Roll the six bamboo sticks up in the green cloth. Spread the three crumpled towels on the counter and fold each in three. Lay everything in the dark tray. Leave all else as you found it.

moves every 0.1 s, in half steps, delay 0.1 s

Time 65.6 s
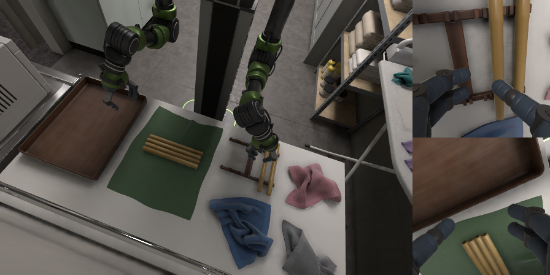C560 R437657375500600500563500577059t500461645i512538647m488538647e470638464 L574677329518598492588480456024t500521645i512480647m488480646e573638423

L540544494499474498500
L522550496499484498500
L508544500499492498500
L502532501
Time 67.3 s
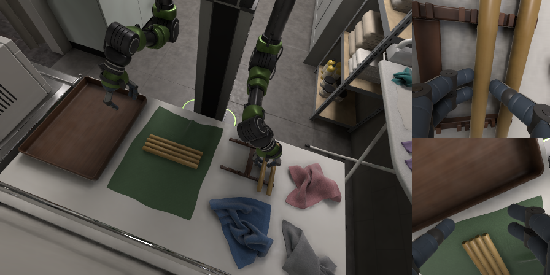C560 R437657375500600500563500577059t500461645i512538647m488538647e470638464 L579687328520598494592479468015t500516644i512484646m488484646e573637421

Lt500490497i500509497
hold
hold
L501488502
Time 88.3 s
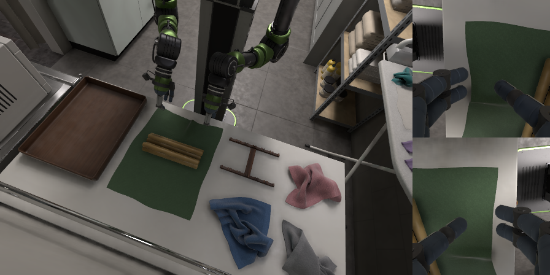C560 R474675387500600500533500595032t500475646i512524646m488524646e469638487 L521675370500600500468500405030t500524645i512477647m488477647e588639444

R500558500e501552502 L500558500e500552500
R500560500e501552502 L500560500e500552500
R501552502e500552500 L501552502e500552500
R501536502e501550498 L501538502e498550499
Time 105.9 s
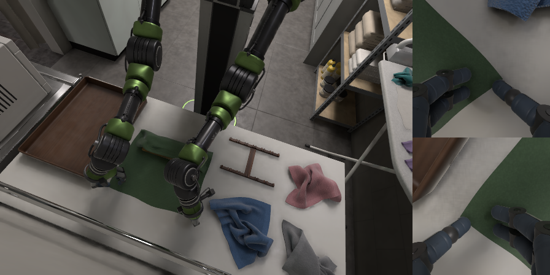C560 R432688305502600501590498544024t500479646i512520647m488520647e461619397 L504688281498600502544503410024t500522646i512480647m488480646e540620371

hold
R501500504 L501498504
R503502503 L501500504
R503506503 L502504506498500499500
R503508503 L500508506
R501508504 L500510506
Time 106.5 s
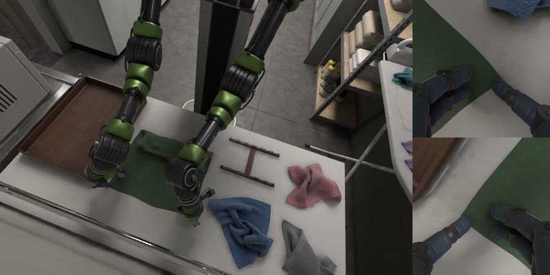C560 R433689305502600501590498544024t500479646i512520647m488520647e461618397 L504689281499600501544502410024t500522646i512480647m488480646e540620371

R501508504498500501500 L499510504499500498500
R501504504 L501506504
R502504506
Rt500499500 L501502504
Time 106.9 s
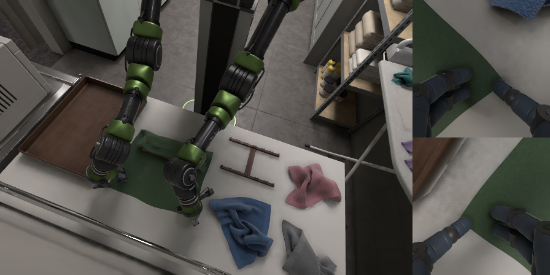C560 R433690305501600500590499544023t500479645i512520647m488520647e461619397 L504690282500600501544501410024t500521645i512480647m488480646e539619371

hold
hold
R503504505t500504500i500495500m500495500 L500502506t500495500i500505500m500504500
R506504507 L498502509
R508504508i500495500m500495500 L497504511i500505500m500505500
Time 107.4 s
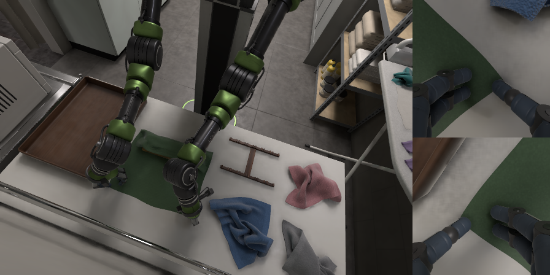C560 R433690305501600500590499544017t500482645i512516647m488517647e461619398 L503690282500600501544501410017t500518645i512484647m488483646e539620371

R510504508t500504500i500495500m500495500 L499504511t500495500i500505500m500505500
R508504508t500504500i500495500m500495500 L499504511t500495500i500505500m500505500
R508502508i500495500m500495500 L497504511i500505500m500505500
R508502508t500504501i500495500m500495500 L497504513t500495500i500505500m500505500
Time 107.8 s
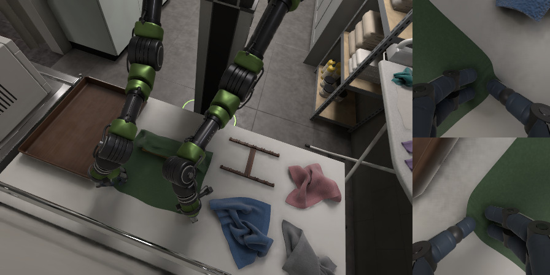C560 R435690306501600500590499544008t500486645i512511647m488512647e462620399 L503690283500600501544501410007t500513645i512489646m488488646e539621372

R508504508t500504501i500495500m500495500 L497504513t500495500i500505500m500505500
R508504508t500504500i500495500m500495500 L497504513i500505500m500505500
R508504508t500505500i500495500m500495500 L497504511t500495500i500504500m500505500
R508504508t500505500i500495500m500495500 L499504511t500496500i500504500m500504500
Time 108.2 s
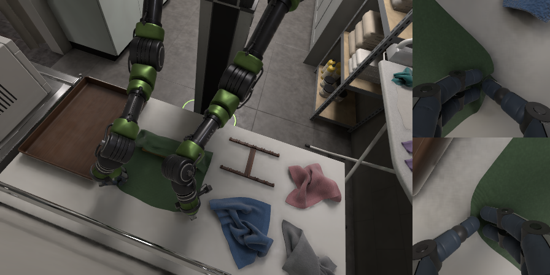C560 R436690307501600500590499544000t500491645i512506647m488506647e463621400 L502690285500600501544501410000t500509646i512493647m488493647e539622373

Ri500495500m500495500 Lt500495500i500505500m500505500
Rt500504500i500495500m500495500 L500504508t500494500m500506500
Rt500505500 Lt500498499i500506499m500506499
Lt500487494i500510496m500510496
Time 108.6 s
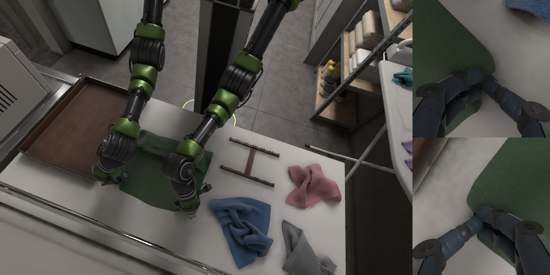C560 R437690307501600500590499544000t500494646i512503648m488503648e463622400 L502690285500600501544501410000t500510647i512494648m488495648e539622374

Rt500506497i500494497m500494497 Lt500477487i500518491m500517491
Rt500516491i500486493m500486493 Lt500469482i500523487m500523487
Rt500524485i500479488m500479488
Rt500525484i500478488m500478488
hold
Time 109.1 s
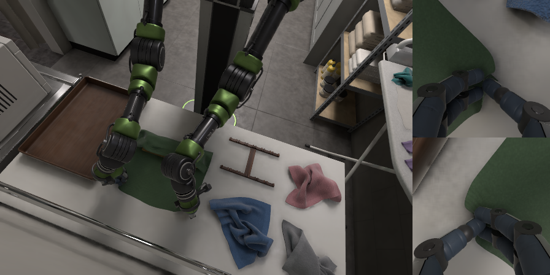C560 R437690307501600500590499544000t500498644i512500646m488499646e463622400 L502690285500600501544501410000t500510647i512494648m488496647e539622374

hold
R499500504 L501504504
R499498504 L502500506
R499492504 L502496506
R499486504 L503488505
R499478504 L503480505t500479487m500517490
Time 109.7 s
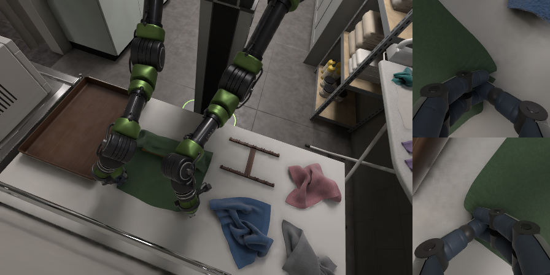C560 R436689307501600500590499544000t500498644i512499646m488499646e463623400 L502689286500600501544501410000t500501643i512500645m488501645e540623374

R502474508t500522486 L506474507i500517490
R503472510 L504472507
R503472510 L506472509
R501474512 L506474509
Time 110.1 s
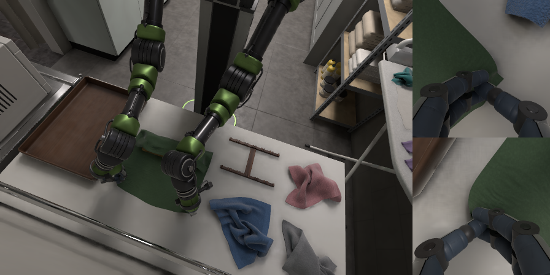C560 R437685308501600500590499544000t500498644i512499646m488499646e463624402 L502685286500600501544501410000t500501643i512500645m488500645e540624376

R501474512 L507476513t500499500i500500499m500499499
R502478514 L507478513t500500501m500499500
R502482514 L506480513t500501500i500499500m500499500
R501486512 L504486509t500499499i500502499m500501499
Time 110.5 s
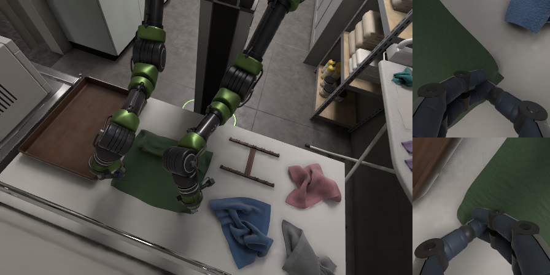C560 R437681310501600500590499544000t500498644i512499646m488499646e463626404 L504681288500600501544501410000t500503644i512497646m488497646e542627377

R500490508 L504492507t500502500i500499500m500499500
Rt500497502i500505501m500505501
Lt500501500i500499500
L501498502i500501500
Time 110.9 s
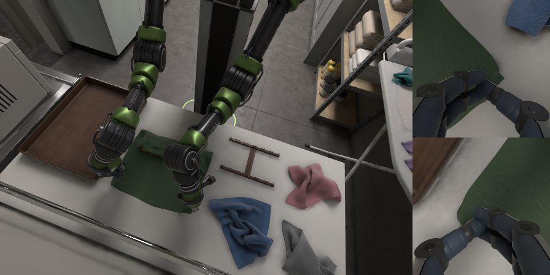C560 R437680311501600500590499544000t500496645i512503647m488503647e463627405 L504680289500600501544501410000t500503644i512496646m488497646e542627378

hold
Rt500500499i500499499m500499499
Ri500499499
Rt500499500i500500499m500500499 Lt500501500i500500499
Rt500500501 Lm500499500
Rt500501500m500499500
Rm500499500 Li500499500
Rt500499500m500499500 Lt500501500
hold
Lm500498500
Rt500498500i500501500m500501500 Lt500503501i500499501m500497501
Rt500490501i500509501m500509501 Lt500511502i500490502m500488502
R502500501t500477502i500522502m500521501 L501500502t500524502i500477502m500476502
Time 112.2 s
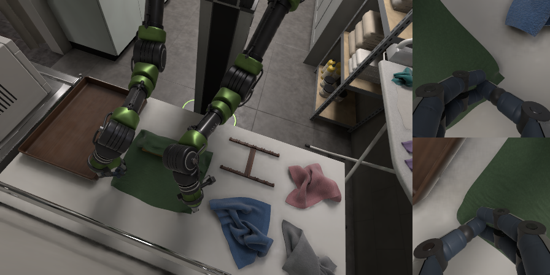C560 R437680311501600500590499544000t500495644i512505646m488505646e463627405 L504680289500600501544501410000t500506644i512495646m488494646e542627378

R502502499t500473501i500526501m500522500 L498502501t500528501i500473501m500472501
R501504498t500479500i500521500m500522500 L498504499i500479500m500479500
R501506498 L498506499t500511500m500489499
R501508498m500508500 L498508499
